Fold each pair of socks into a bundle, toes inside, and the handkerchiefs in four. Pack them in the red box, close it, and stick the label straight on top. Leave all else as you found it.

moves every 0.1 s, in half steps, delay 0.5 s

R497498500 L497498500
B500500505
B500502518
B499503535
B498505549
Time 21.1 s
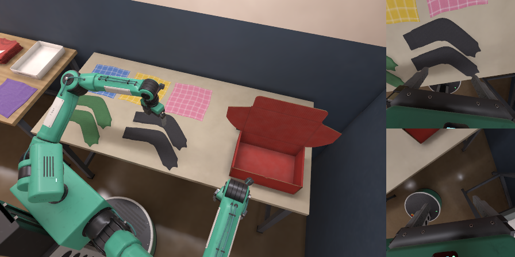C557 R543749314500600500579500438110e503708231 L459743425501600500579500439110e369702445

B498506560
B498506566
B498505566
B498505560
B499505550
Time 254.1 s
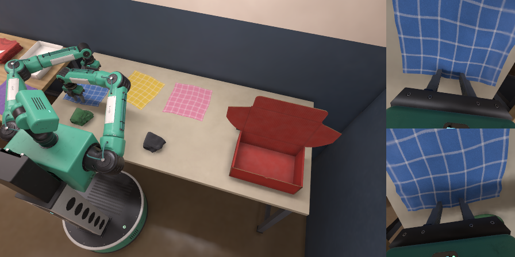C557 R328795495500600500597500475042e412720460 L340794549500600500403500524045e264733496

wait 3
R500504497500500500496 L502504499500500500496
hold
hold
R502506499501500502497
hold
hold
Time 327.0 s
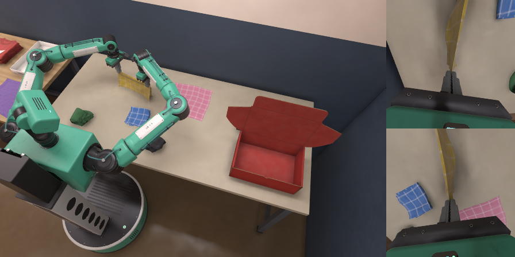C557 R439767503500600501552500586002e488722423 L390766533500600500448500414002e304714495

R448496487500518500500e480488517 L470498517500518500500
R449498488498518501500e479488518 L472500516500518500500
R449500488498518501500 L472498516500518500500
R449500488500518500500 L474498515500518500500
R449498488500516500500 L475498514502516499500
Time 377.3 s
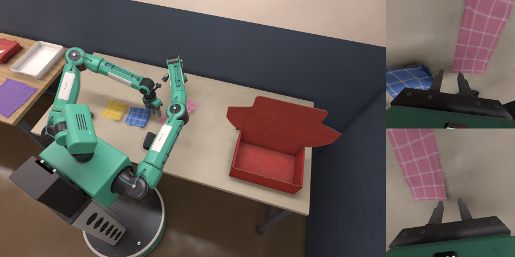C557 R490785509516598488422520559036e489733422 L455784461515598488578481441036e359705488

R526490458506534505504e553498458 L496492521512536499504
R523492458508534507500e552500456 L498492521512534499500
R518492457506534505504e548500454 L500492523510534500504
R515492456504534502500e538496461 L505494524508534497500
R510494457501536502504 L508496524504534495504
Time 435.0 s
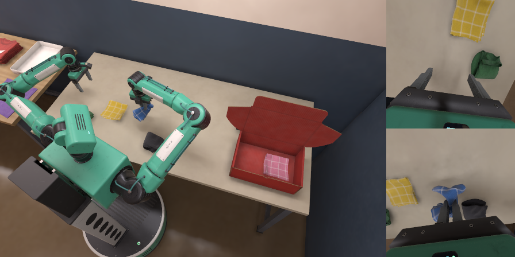C557 R442762454500600500596500471008e513701393 L346764500509600497471500404090e264740460

R574484462e536506435
R574484462e535512436
R572488463e533516438
R571490462e529516438
R571490462e526516438
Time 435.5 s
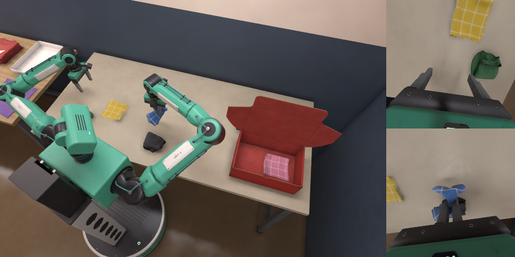C557 R463756444500600500596500471008e526702375 L347764500509600497471500404090e264740460

R570490463
R568490464502500499500
R568492464
R570492463
R570494463e512518446
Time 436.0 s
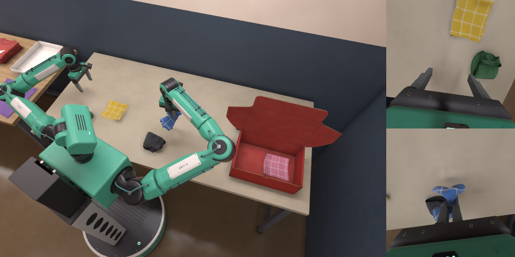C557 R482753434500600500596500471008e536705358 L347764499509600497471500404090e264740460

R568494464e510516450
R569494466e510520453
R570496467e508520457
R573498468e506520458
R573496468e504520462
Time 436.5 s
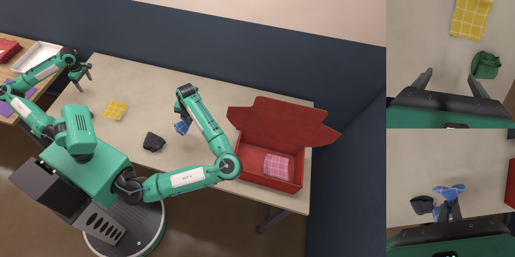C557 R501751424500600500596500471008e541711341 L347764499509600497471500404090e264740460

R573498468e504520465
R574498469e502518466
R574500469
R574500469
R577498470
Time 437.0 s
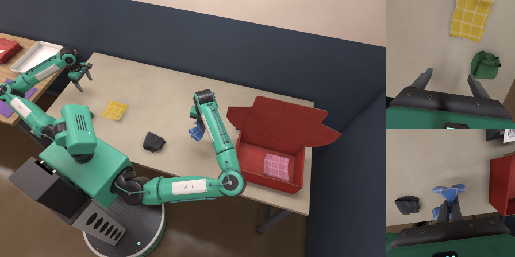C557 R520750415500600500596500471008e544716328 L347764499509600497471500404090e264740460

R579498468
R578498471
R577498472e499506486
R580498473e498500487
R584500472
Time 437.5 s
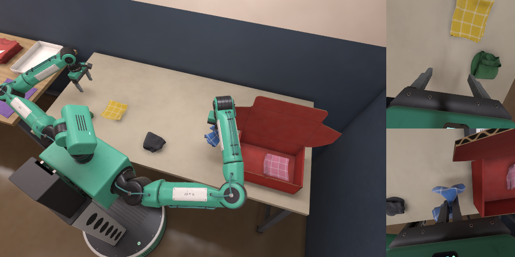C557 R541750407500600500596500471008e544721318 L347764499509600497471500404090e264740460

R588506471
R593512470
R591518472
R581524474
R569528478e502502509
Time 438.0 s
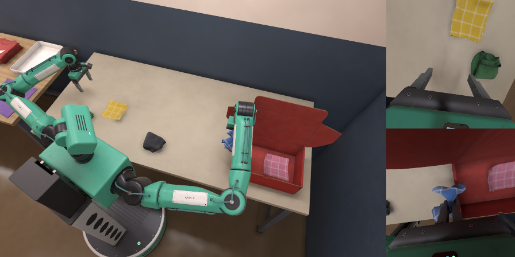C557 R563750400500600500596500471008e544724313 L347764499508600498471500404090e264740460

R552542483502502499500e501506502
R540558487
R530572490
R522576493
R512570496
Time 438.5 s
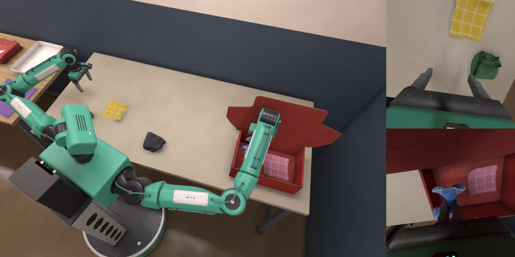C557 R587754392499600500596500471008e545727314 L347764499508600498471500404090e264740460

R503560498
R499550498
R500542500
R500524500
R499506498
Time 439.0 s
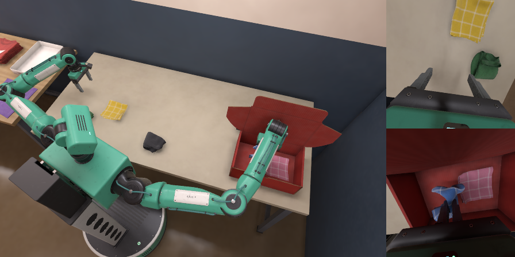C557 R598770389500600500595500470008e546731313 L347764499508600498471500404090e264740460

hold
hold
hold
hold
hold
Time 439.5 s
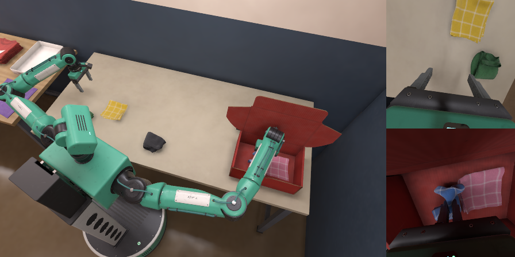C557 R599783389500600500595500470008e546735312 L347764499508600498471500404090e264740460

R497496500
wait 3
R499508498e500494503
R499520498
R499522498
R499522498
R499522498
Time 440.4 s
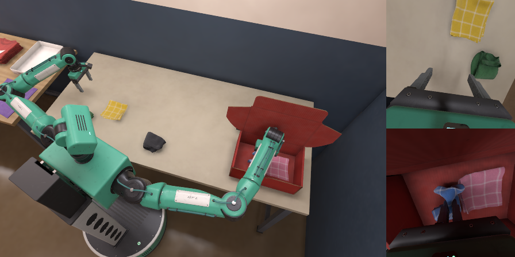C557 R598783389500600500595500470008e546735312 L347764499508600498471500404090e264740460

R499522498
R499512498
hold
hold
R499498498
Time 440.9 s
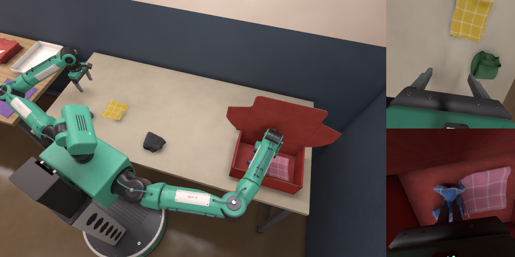C557 R598788389500600500595500470008e546736312 L347764499508600498471500404090e264740460

R499500498
R502504499
R503506498
R503506498
R503506498
R503508498
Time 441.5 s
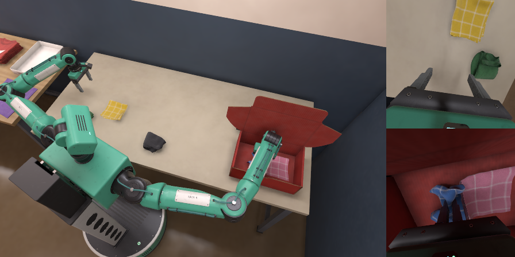C557 R598791389500600500595500470008e546737312 L347764499508600498471500404090e264740460

R502508496
R500504497
hold
hold
R499502498
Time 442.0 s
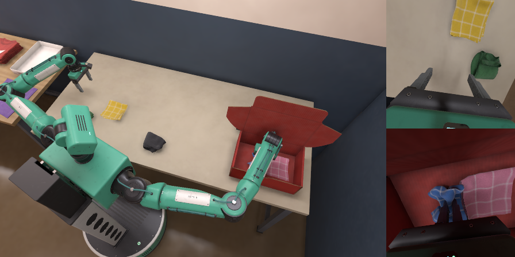C557 R600793388500600500595500470008e546737312 L347764499508600498471500404090e264740460

R499508498
R499510498
R499510498
hold
hold
hold
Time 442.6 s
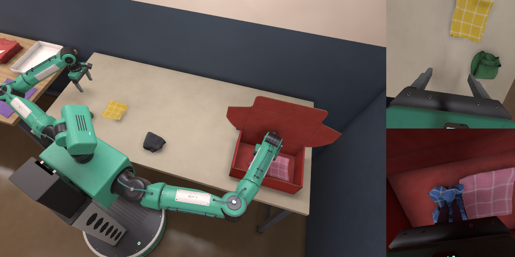C557 R600794388500600500595500470008e546737312 L347764499508600497471500404090e264740460

R497508500500500500509
R493508500500500500510
R490508500500500500505
R492506499500500500505
R490506500
R488506501500500503510
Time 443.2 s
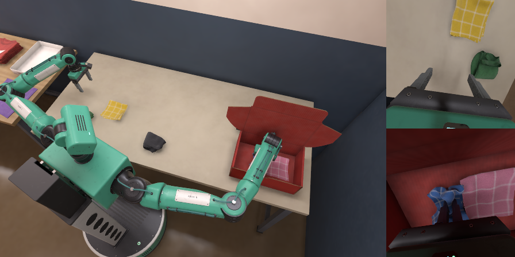C557 R600795388500600500595500470008e546738312 L347764499509600497471500404090e264740461

R491506502
R491506502500500500507
R488506501
R490506500501500502508
R488506501
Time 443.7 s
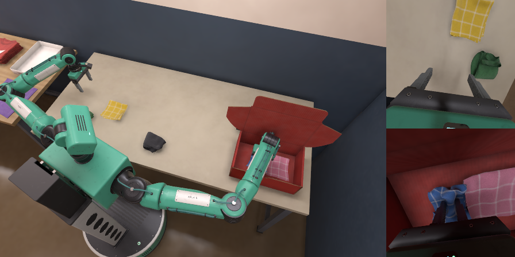C557 R598795389501600500595499470024e546738311 L347764499508600497471500404090e264740461

R491506502500500503508
R491506502
R491506502500500500508
R488506501
R490504500501500502507
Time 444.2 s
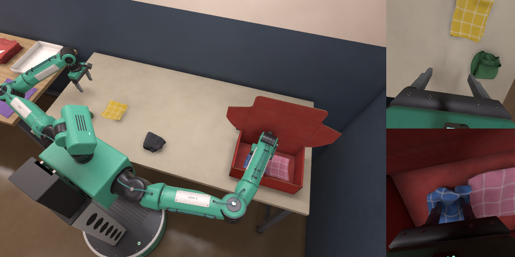C557 R596795390501600500595499470046e546738311 L347764499509600497471500404090e264740461

R488504501
R491504502
hold
hold
hold
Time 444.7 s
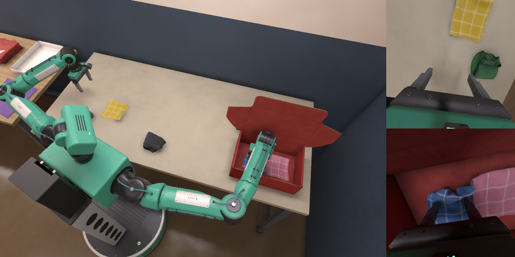C557 R594795390501600500595499470063e546738310 L347764499509600497471500404090e264740461

R496496498
R496486498
R497474500
R499460498e500482507
R498446497
R499434496
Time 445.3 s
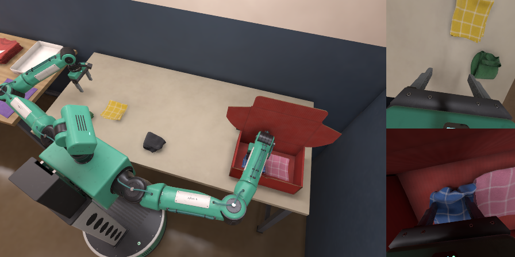C557 R592795391501600500595499470070e546738310 L347764499508600498471500404090e264740461

R501422492
R502414489
R498442491
hold
hold
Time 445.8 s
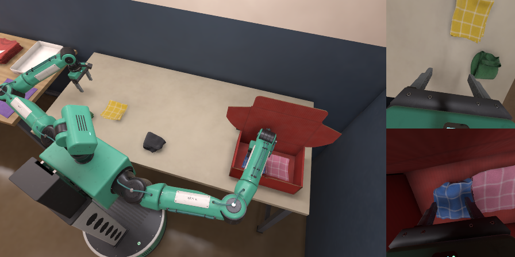C557 R592787391500600500595500470069e545736310 L347764499508600498471500404090e264740460

hold
hold
R499498498
R506516501500498500493
R516552508
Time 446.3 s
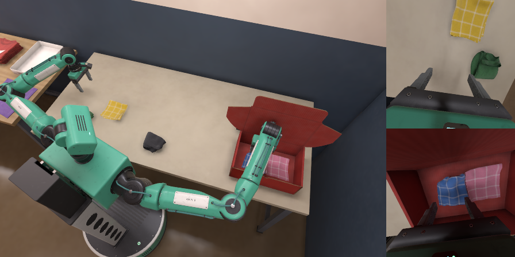C557 R592772389500600500595500470069e545732310 L347764499508600498471500404090e264740460

R523574510500500500493
R523572510e507510522
R518558507500500500493e504504519
R509546506
R504536502
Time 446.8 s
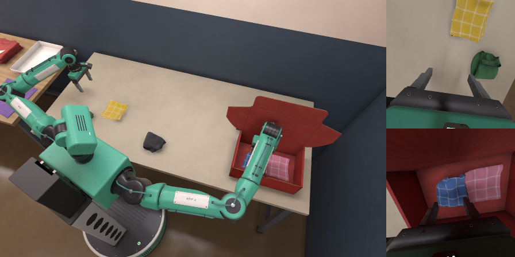C557 R593775389500600500596500471062e545733310 L347764499508600498471500404090e264740461

R502528499
R499520498
R499514498
R499510498
hold
